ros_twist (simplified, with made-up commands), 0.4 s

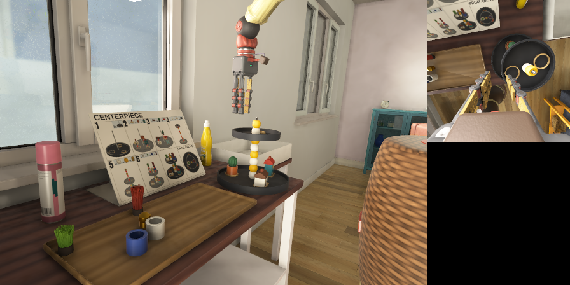R 629 -261 310, 0 0 -100, -18 -98 0, 40. Base. Camera 197 611 361, 53 -83 -19, -84 -54 4

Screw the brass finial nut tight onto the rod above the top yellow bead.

twist: {linear: {x: 0.026, y: 0.217, z: -0.083}, angular: {x: 0.01, y: 0.00, z: 0.17}}
gripper: {position: 0.040}
cmd_vel: {linear: {x: 0.000, y: 0.000}, angular: {z: 0.000}}
